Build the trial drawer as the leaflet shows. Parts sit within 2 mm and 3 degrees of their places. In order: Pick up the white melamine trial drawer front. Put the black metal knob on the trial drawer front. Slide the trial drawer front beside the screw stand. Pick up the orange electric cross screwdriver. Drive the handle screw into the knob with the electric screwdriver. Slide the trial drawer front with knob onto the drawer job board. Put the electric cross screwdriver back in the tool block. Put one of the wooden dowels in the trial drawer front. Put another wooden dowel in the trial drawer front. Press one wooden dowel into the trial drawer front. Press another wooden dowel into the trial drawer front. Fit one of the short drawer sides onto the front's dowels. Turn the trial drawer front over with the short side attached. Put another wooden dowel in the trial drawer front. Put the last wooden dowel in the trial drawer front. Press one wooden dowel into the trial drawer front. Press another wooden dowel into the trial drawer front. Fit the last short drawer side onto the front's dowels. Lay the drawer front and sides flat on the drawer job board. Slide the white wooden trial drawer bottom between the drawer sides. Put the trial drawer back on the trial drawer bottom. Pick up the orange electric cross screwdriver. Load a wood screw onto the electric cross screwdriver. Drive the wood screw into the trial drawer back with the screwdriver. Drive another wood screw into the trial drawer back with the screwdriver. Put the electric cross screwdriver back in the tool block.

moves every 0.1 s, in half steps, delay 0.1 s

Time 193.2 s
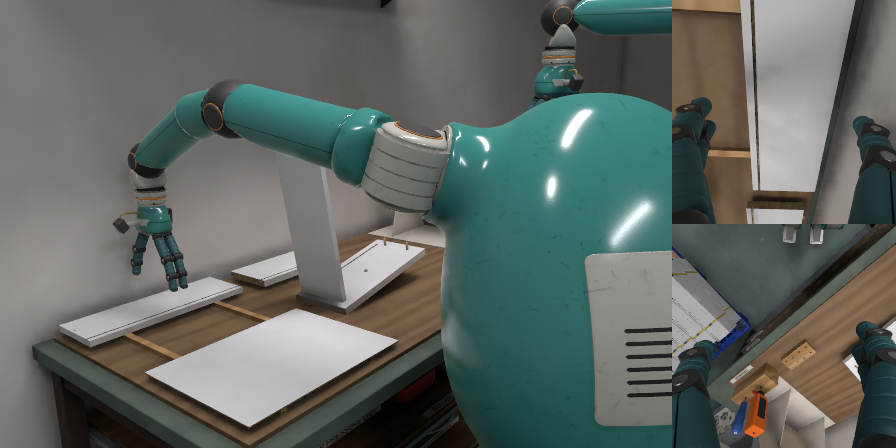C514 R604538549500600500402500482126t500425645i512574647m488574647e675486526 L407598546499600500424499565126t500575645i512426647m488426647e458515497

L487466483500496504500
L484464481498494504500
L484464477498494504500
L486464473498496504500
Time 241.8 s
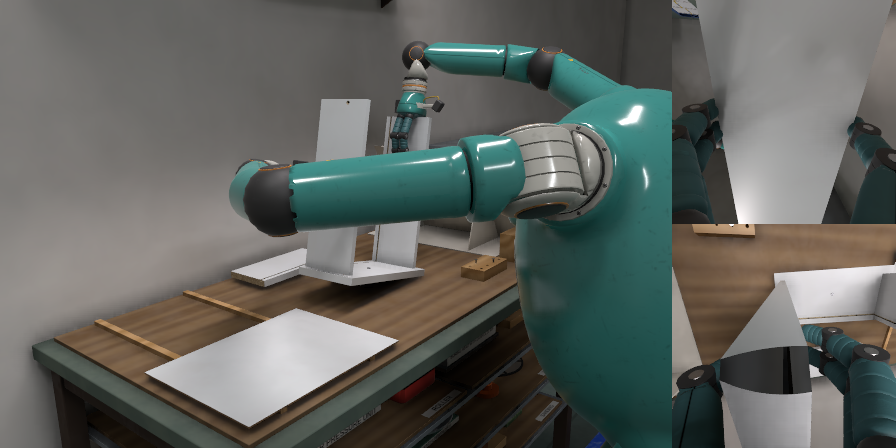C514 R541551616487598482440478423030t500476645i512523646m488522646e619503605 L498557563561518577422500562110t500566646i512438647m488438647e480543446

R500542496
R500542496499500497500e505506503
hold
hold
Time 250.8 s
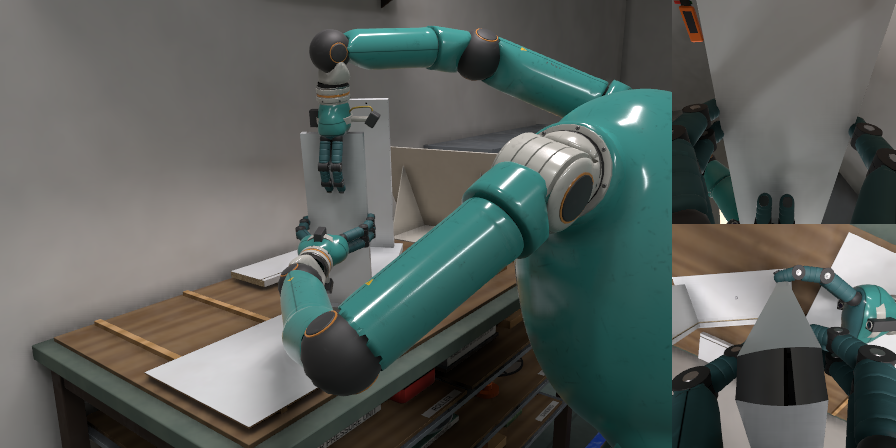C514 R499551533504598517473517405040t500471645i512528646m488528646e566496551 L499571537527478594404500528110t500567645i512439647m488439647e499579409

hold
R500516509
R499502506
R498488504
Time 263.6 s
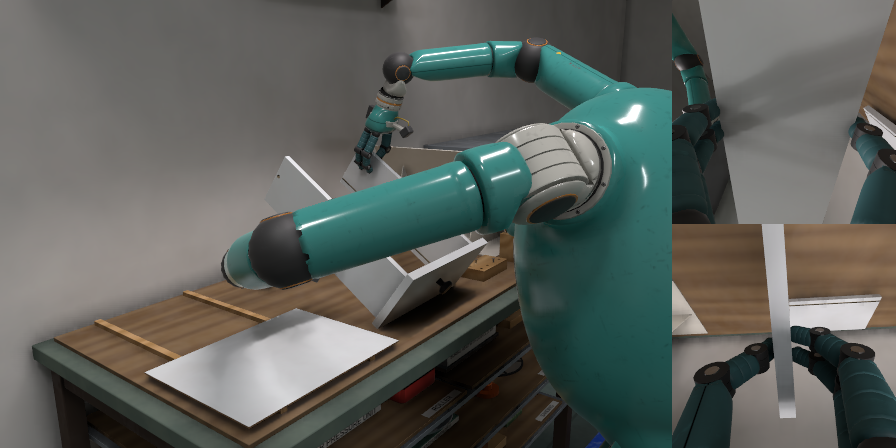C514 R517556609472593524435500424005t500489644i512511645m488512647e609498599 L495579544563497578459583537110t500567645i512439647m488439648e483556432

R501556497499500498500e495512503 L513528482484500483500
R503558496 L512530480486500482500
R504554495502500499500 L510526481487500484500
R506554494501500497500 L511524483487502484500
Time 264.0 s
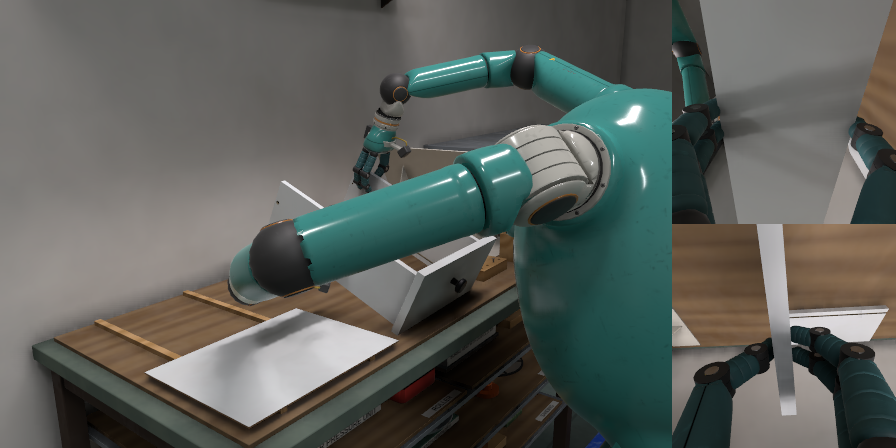C514 R516568608473594522435500424005t500489644i512511645m488512647e606502600 L497586540563497578471592527110t500567645i512439647m488439648e483558430

R505548497 L509520484489500488500
R505542497500500500500 L508518485490500490500t500468503i500522502m500525502
R504526500i500477490 L505510488t500489502i500507501m500508501
Lt500501500i500499500m500499500
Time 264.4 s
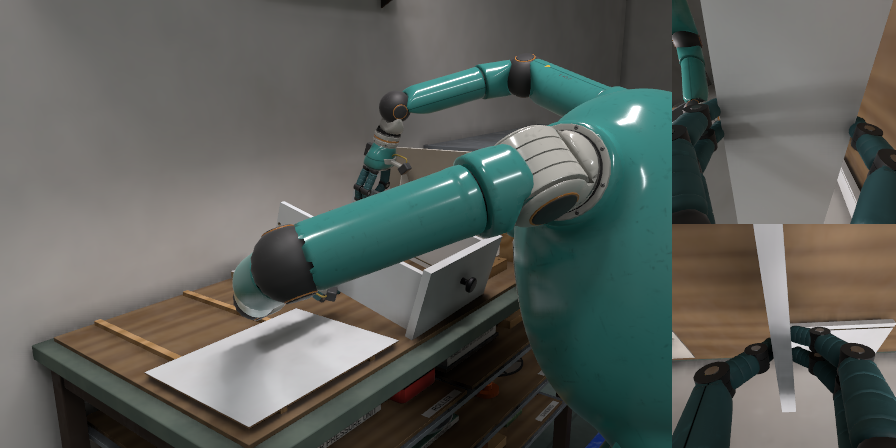C514 R516577607474594521435499424005t500489644i512511645m488512647e605507601 L500591537563497578481596518111t500567645i512439647m488439648e484559428

Lt500502500i500498500m500498500
Lt500502500i500496500m500496500
R504502503 Lt500502500i500495500m500495500
L498498501498500501500t500504501i500491500m500491500
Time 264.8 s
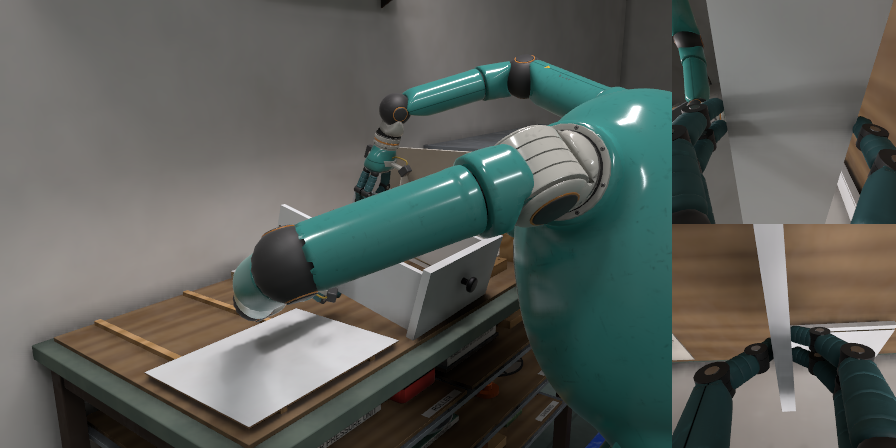C514 R517578607475594521435500424005t500489644i512511645m488512647e605507601 L500591537563497578481596519119t500573644i512437647m488437648e484559428

Lm500493499
Lt500501501m500495499
L502502499t500498501i500498500
L498502496t500497501
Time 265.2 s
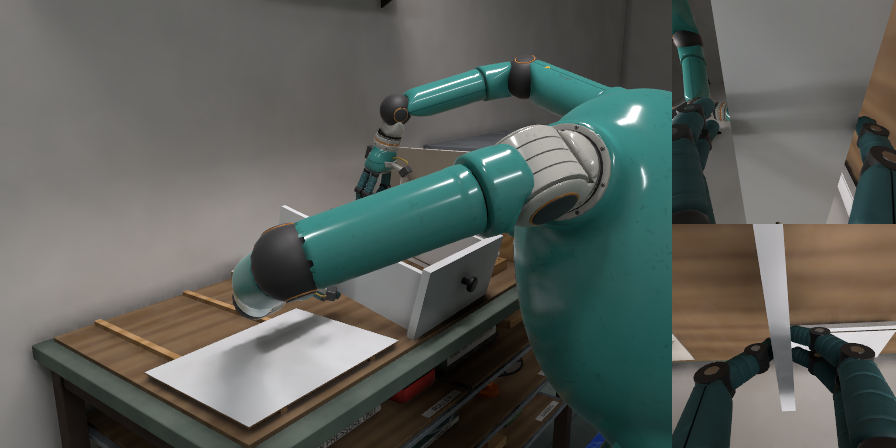C514 R517578608475594521435500424005t500489644i512511645m488512646e605507602 L499591537563498578481596518126t500576645i512428647m488429647e484558428

L483502477m500499500
R497502499i500478491m500473484 L468498461502502504500t500495501i500504500m500504500
R490524507 L471482470510506524500t500488500i500511500m500512500
R482548514 L483466489520514546500i500511500
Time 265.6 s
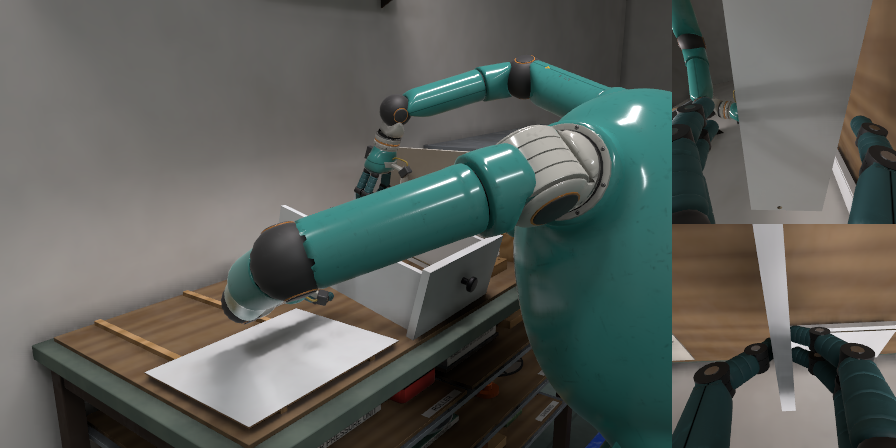C514 R517579608474594521435500424005t500489644i512511645m488512646e605508602 L495590531564499577478595520125t500572646i512430647m488430647e484557425

R480560518 L487458500525518555500t500490499i500510499m500511499
R480560518e475530495 L488458502526518557500t500493499i500510499m500511499e490458510
R481556515 L489456501524518558500t500494500i500511500m500511500
R482552514 L490456498523518556500t500494500i500512500m500512500
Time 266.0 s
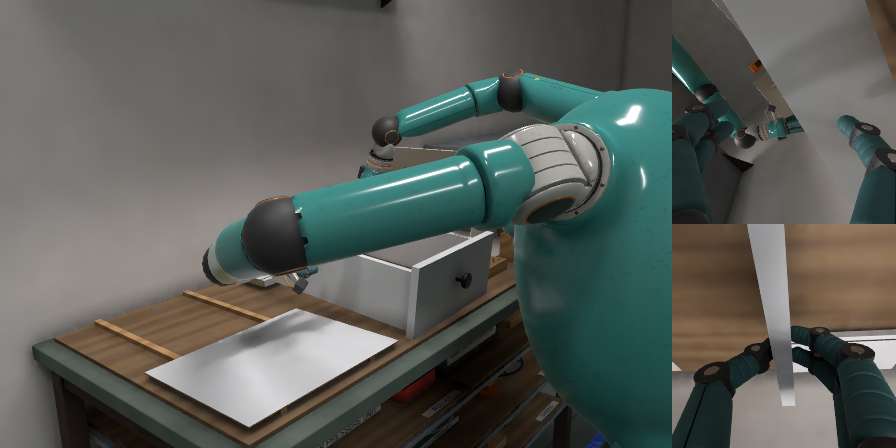C514 R512592612475595521435500424005t500489644i512511645m488512646e600515601 L492582531570514570445573541097t500559645i512444647m488446646e482550426

R490542510 L491458500524518553500t500494500i500512500m500513500
R496528505t500523488i500483494m500479489 L489458501524520553500t500492500i500512500m500512500
R500514500t500508497i500494499m500492497 L490458503523522556500t500492500i500512500m500512500
R502508499t500499500i500501500m500501500 L488462504521522557500t500491500i500512500m500512500
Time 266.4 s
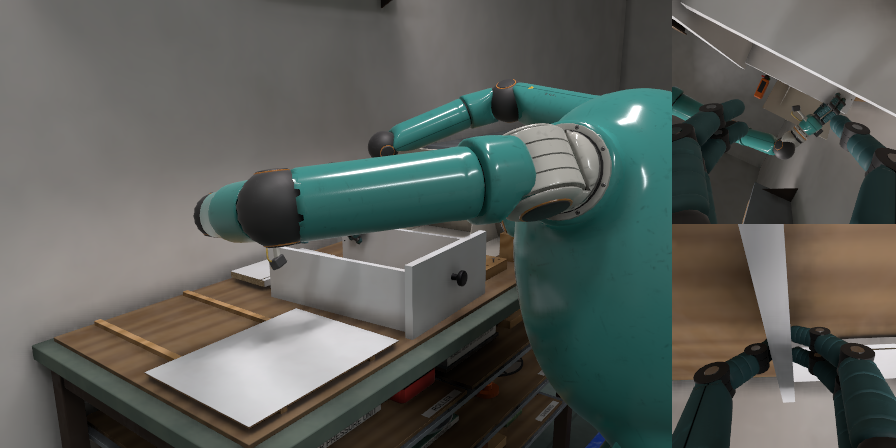C514 R510599613474594521435500424006t500489644i512511645m488512646e596520601 L490572531570531564429536560076t500552646i512458647m488459646e481541427

R502476499t500498500i500502500m500502500 L487466509520522555500t500491500i500512500m500511500
R506438494500504500500t500501500i500500499m500500499 L486468512520524555500t500491500i500505500m500505500
R517422468496520500500t500500499i500500499m500500499e515444494 L487474514518526554500t500491500i500505500m500504500
R532436437492536498500t500494500i500505500m500506500e510442490 L486480516518526554500t500488500i500504500
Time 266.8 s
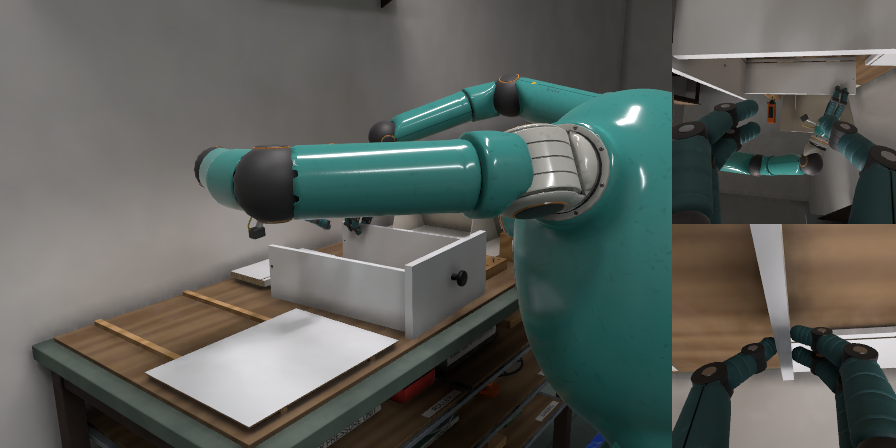C514 R511590612475594522433499426010t500486645i512513645m488514646e598517601 L487566533563550559434495575055t500541646i512468647m488470647e480534429

R542460414489548497500t500483499i500515501m500515500e508450489 L484488525516526555500t500499500i500501500m500501500
R551480400485558497500t500482500i500516501m500516500e506462490 L482498530513528554500t500491498i500509498m500509498
R552480398486562499500t500487500m500512500e504462486 L480504538511532555500t500497500i500501500m500501500
R553482399486562499500e499466485 L479512541509532554500t500491499i500506499m500505499
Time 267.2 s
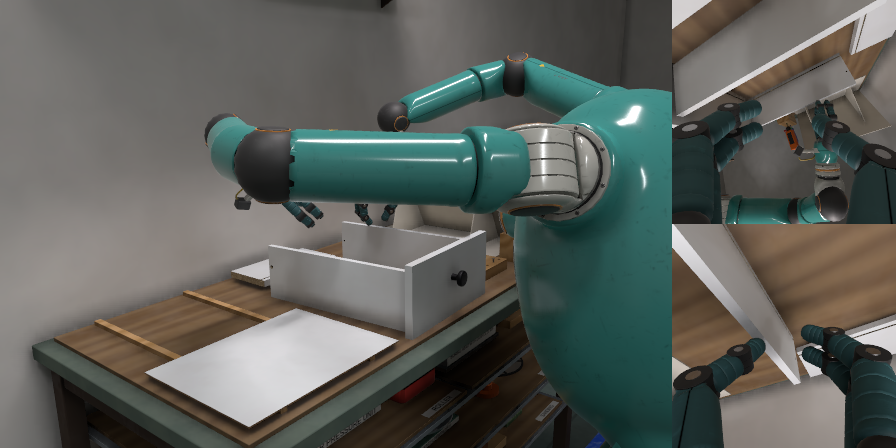C514 R521582592484596521410494457038t500472645i512526646m488527646e600506599 L484564538550568553461463584042t500533645i512473646m488474646e480530435

R554484397485560497500i500503500e493470483 L478518544504532554500t500481495i500512497m500512497
R554484397485560497500e495468482 L479518545501532554500t500499501i500498501m500497501
R554482397485562497500 L479516545499532553500t500503501i500495501e506476558
R555484396483562498500 L481516544495534555500m500491502
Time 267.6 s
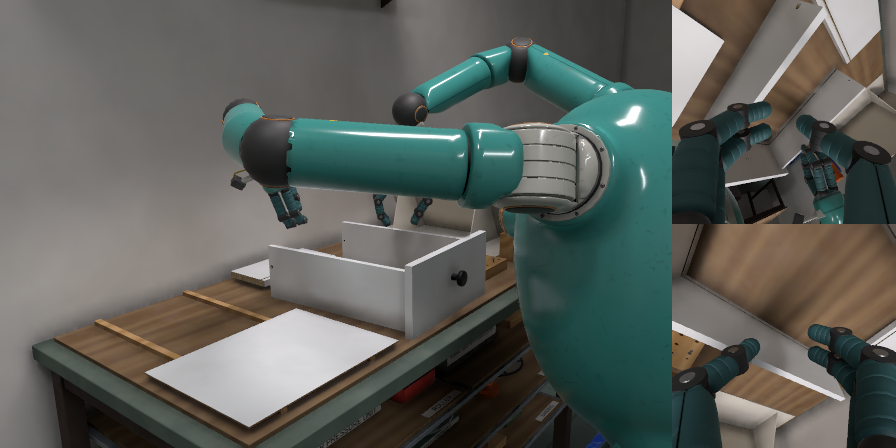C514 R533578570494599515400493502044t500469645i512530646m488530646e600498595 L478569548532584545501452588026t500522644i512479645m488479645e480527448

R554482397483562498500 L480514543493534554500
R553484399485560497500 L481518542490532553500
R553484399485560497500e495468478 L483516541485532553500
R549484406485556497500e498466474 L483516541481530553500
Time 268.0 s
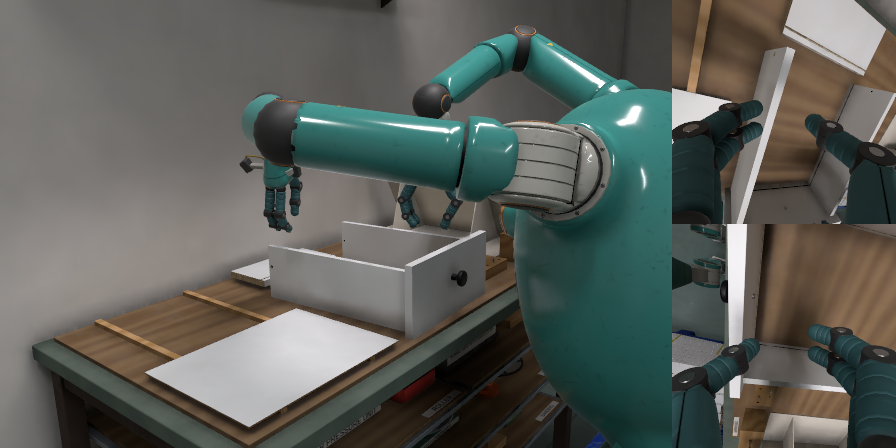C514 R545575547500600505412498547045t500469645i512530646m488531646e599492591 L474573557505594534541467585039t500529645i512472646m488472647e482522461

R530490441490536498500e500480487 L485516540480530552500
R510500481 L486518537481526549500
L490508524487516532500
hold
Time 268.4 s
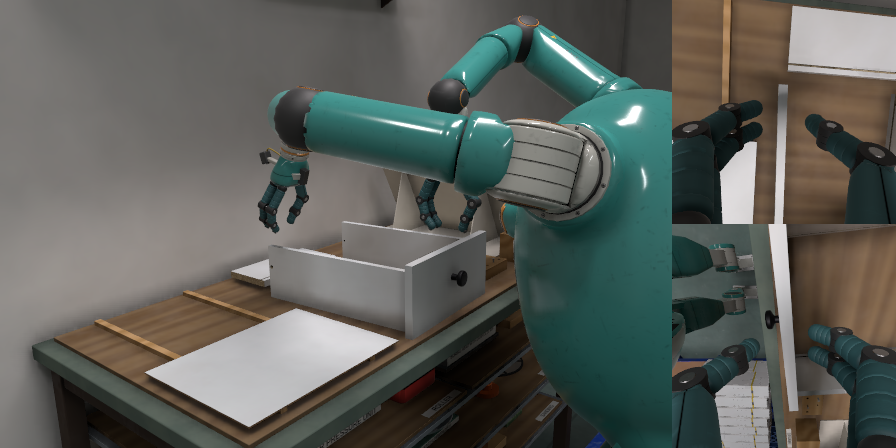C514 R551573536501600499424502565045t500468645i512530646m488531646e598488587 L470576565476594523565498576039t500529645i512472646m488472647e488519476

hold
hold
hold
hold
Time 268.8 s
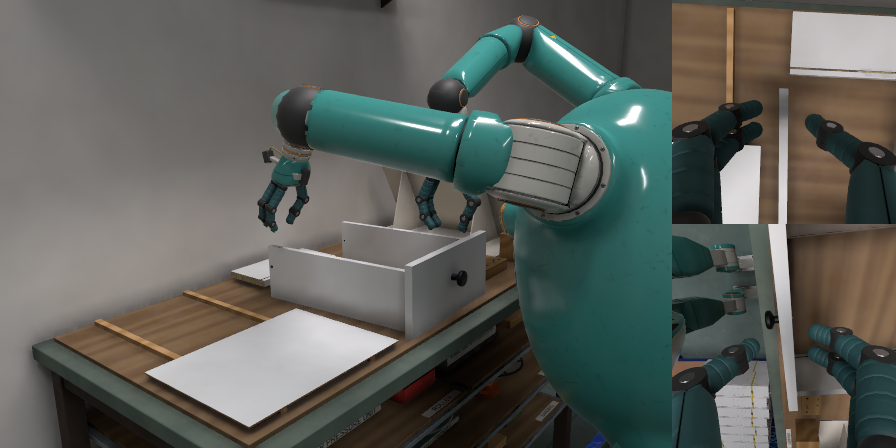C514 R551573536501600499424502565045t500468645i512530646m488531646e598488587 L469576565474594522565500576039t500529645i512472646m488472647e489518477

L500502500
L498504501
hold
hold
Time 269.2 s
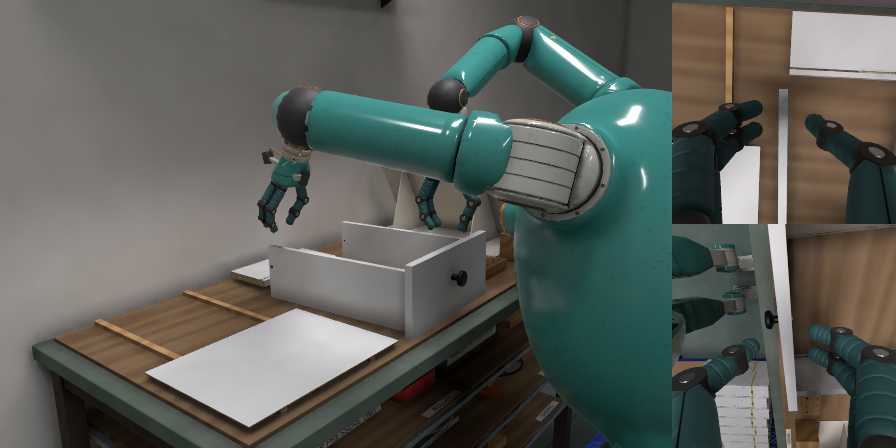C514 R551573536501600499424502565045t500468645i512530646m488531646e598488588 L469577565474594522565500576039t500529645i512472646m488472647e489519478

hold
E492508
E470527
E446549
E434560
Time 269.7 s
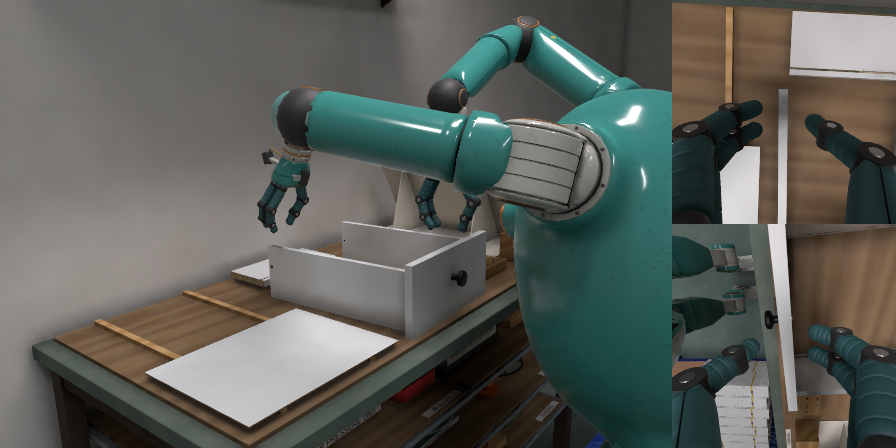C514 R551573536501600499424502565045t500468645i512530646m488531646e598488588 L469577565474594522565500576039t500529645i512472646m488472647e489519478

E444551
hold
hold
hold
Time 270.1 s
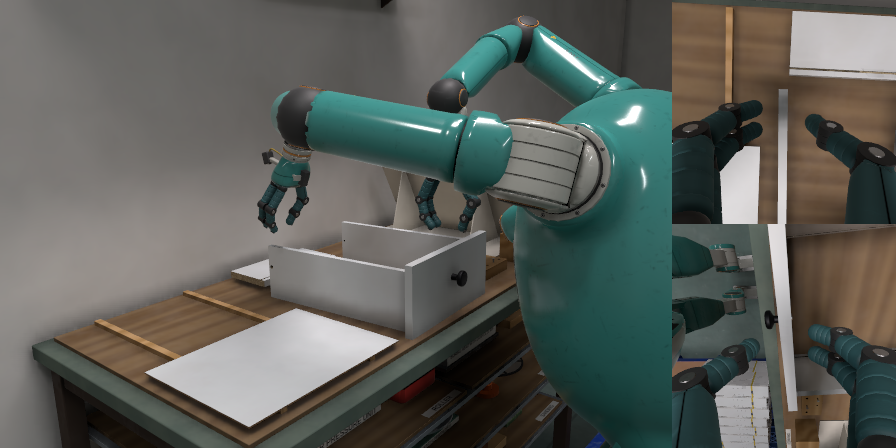C514 R551573536501600499424502565045t500468645i512530646m488531646e598488588 L469577565474594522565500576039t500529645i512472646m488472647e489519478

hold
hold
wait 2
R504536504500498500500 L506538497500496500500
R507568507500494500500 L510576496500494500500
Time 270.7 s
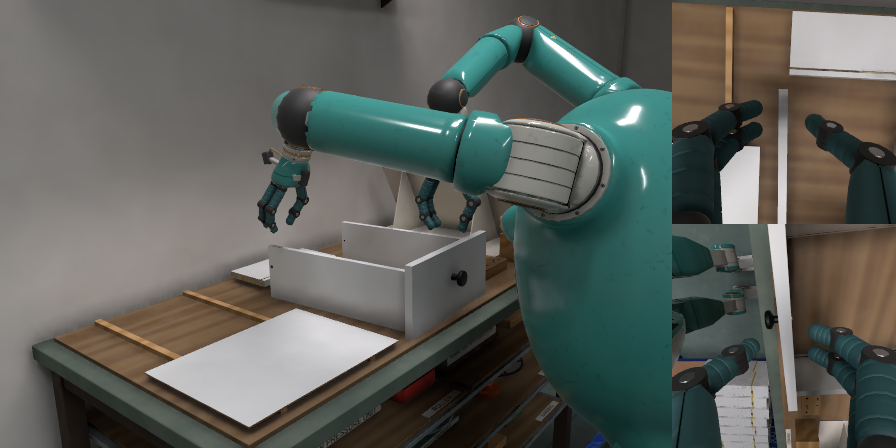C514 R551574536501600499424501565045t500468645i512530646m488531646e598488588 L469577565474594522565500576039t500529645i512472646m488472647e489519478

R507570504 L508584497500496500500
R501552501 L503562500
R501546499e482520499 L503556497
R501540499e484516499 L501550499
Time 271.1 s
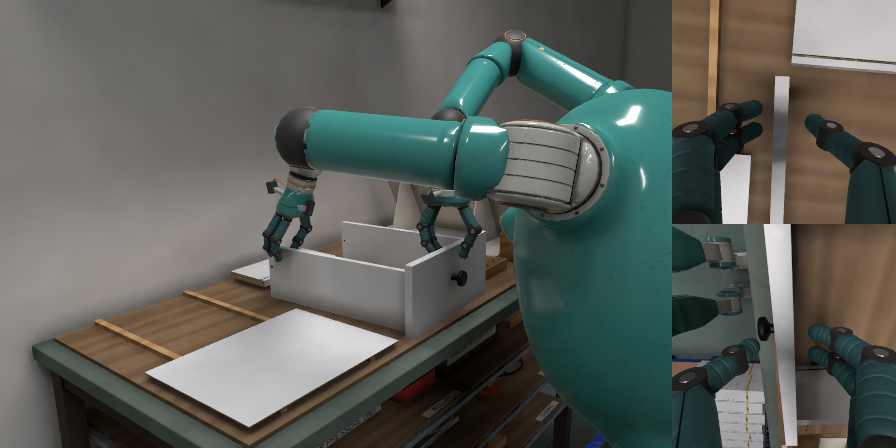C514 R552588537502600499422502563045t500468645i512530646m488531646e594495589 L471594565473594521563500578039t500529645i512472646m488472647e488526478

R500524500e492510500 L500530500
Re497504500 L500512500
hold
Rt500503500i500497500m500496500 Lt500496500i500504500m500504500
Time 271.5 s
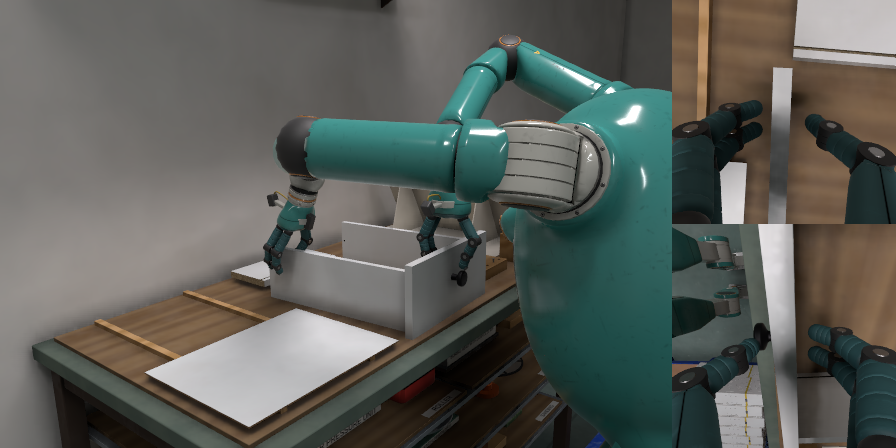C514 R552592537501600499422502563045t500468645i512530646m488531646e591497589 L471599565473594521563500578039t500529645i512472646m488472647e488530479

Rt500504500i500496500 Li500505500m500505500
Rm500495500 Lt500496500m500505500
Rt500504500i500496500m500496500 Lt500496500i500505500m500505500
Rt500504500i500496500m500496500 Lt500496500i500505500m500505500
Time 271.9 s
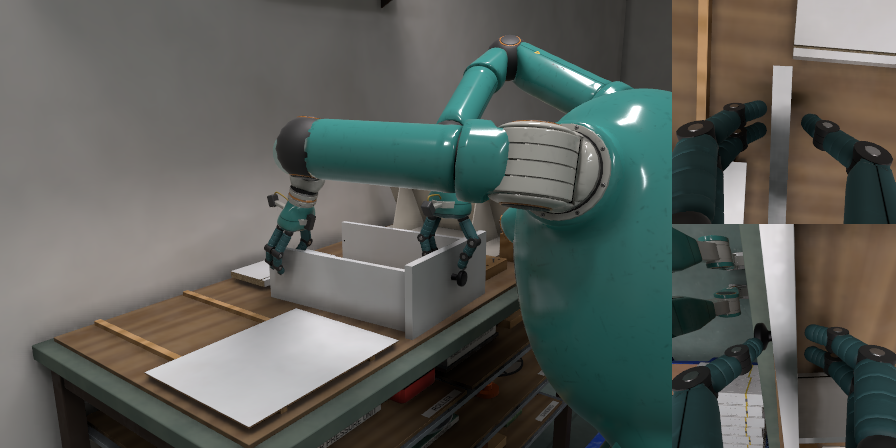C514 R552592537501600499422502563037t500472645i512527646m488526646e591497589 L471599565473594521563500578031t500525645i512477646m488476647e488530479

Ri500496500m500496500 Lt500496500i500505500m500505500
Rt500504500i500496500m500496500 Lt500496500i500505500m500505500
Ri500496500m500496500 Lt500496500i500505500m500505500
Rt500504500i500496500m500496500 Lt500496500i500505500m500505500
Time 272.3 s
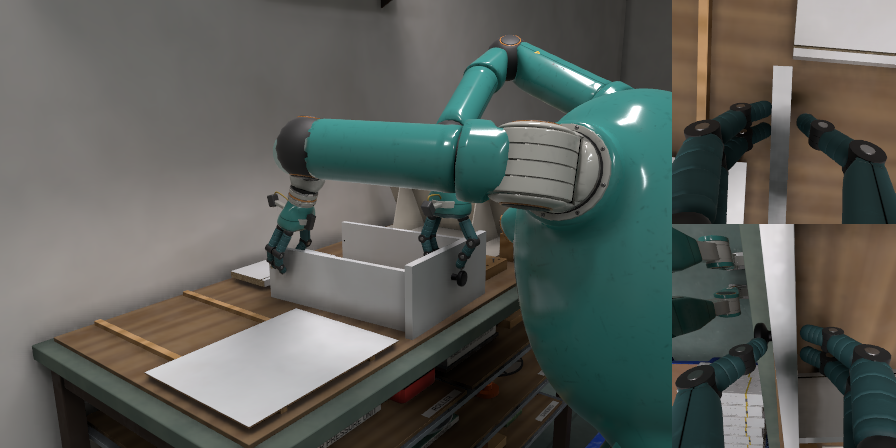C514 R552592537501600499422502563029t500476645i512522646m488522646e591497589 L471599565473594521563500578021t500520645i512482646m488482647e488530479

Ri500496500m500496500 Lt500496500i500505500m500505500
Rt500503500i500496500m500496500 Lt500496500i500502500m500505500
Rt500503500i500496500m500496500 Lt500496501i500499500m500505500
Rt500503500i500496500m500496500 Lt500496501m500500499
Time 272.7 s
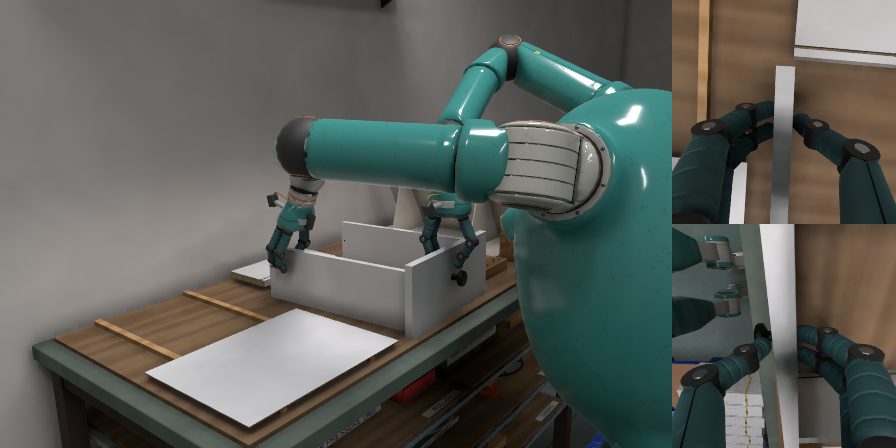C514 R552592537501600499422502563021t500480645i512518646m488518646e591497589 L470599564473594521563500578012t500515645i512486647m488486647e488530479

Rt500503500i500496500m500499500 Lt500496500i500499500m500499499
Rt500503500i500501500m500501500 Lt500499500i500501500m500502500
Rt500503501 Lt500488494i500511496m500513496
Rt500503501 Lt500477487i500520492m500523491
Rt500504500 Lt500469480i500526487m500529485
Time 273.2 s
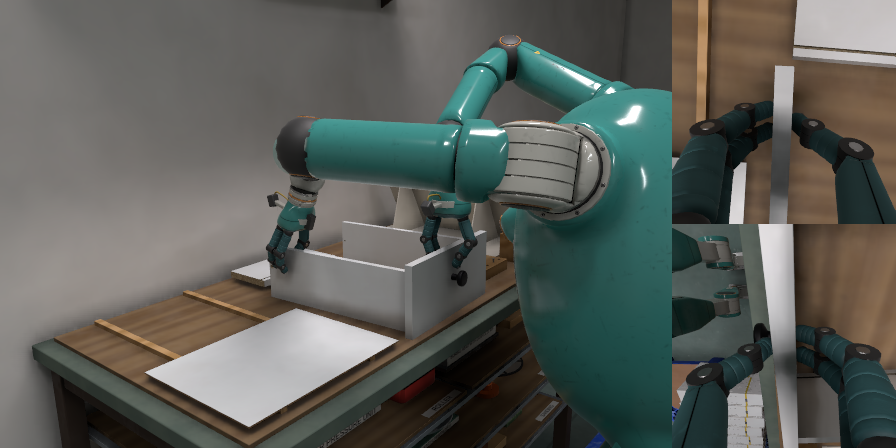C514 R552592537501600499422502563016t500484645i512517646m488517647e591497589 L471599565473594521563500578009t500512646i512486647m488486647e488530479

Rt500505500 Li500524488
Rt500501500
Rt500512495i500491497m500490497
Rt500523487i500481493m500480492 Lt500470481
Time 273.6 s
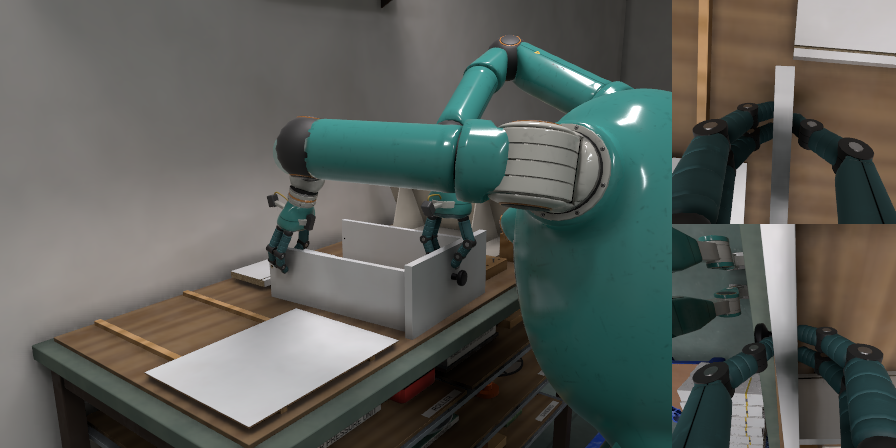C514 R552592537502600499422502563014t500487646i512518646m488518647e591497589 L471599565473594521563500578005t500511645i512488646m488488647e488530479

Rt500532479i500474488m500474487
Ri500476489m500475488
Rm500475488
R500498500t500530481i500476489
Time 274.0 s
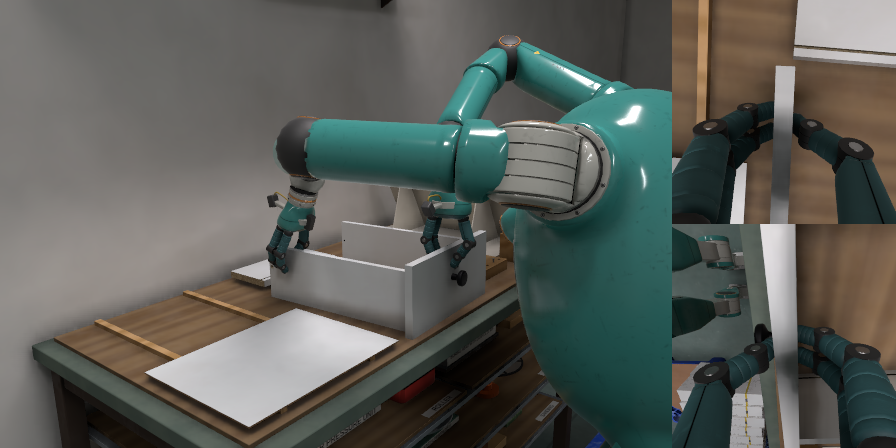C514 R552593537501600499422502563009t500489644i512515646m488516646e591497589 L471599565473594521563500578005t500511645i512488646m488488647e488530479

hold
hold
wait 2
R500496500 L500496500
hold
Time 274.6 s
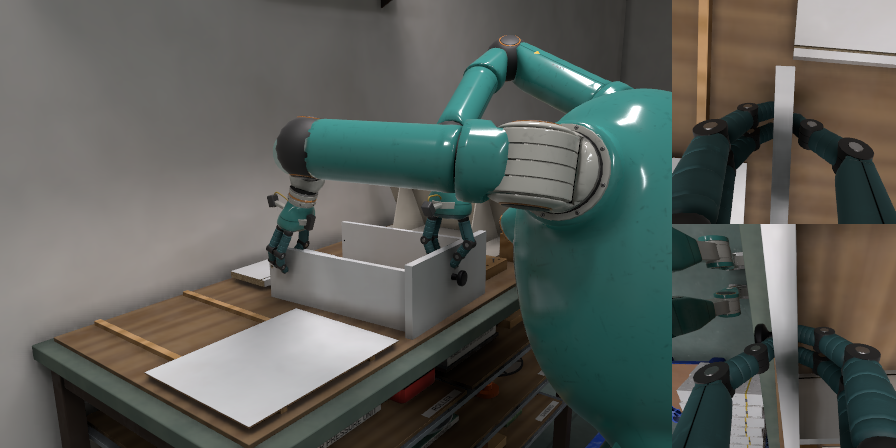C514 R552593537501600499422502563009t500489644i512515646m488516646e591497589 L471599565473594521563500578005t500511645i512488646m488488647e488530479

R499496499
L501496499
hold
L501496499
R503496500501496504500 L503490494500498500500
R507498501503494506500 L503480489500496500500
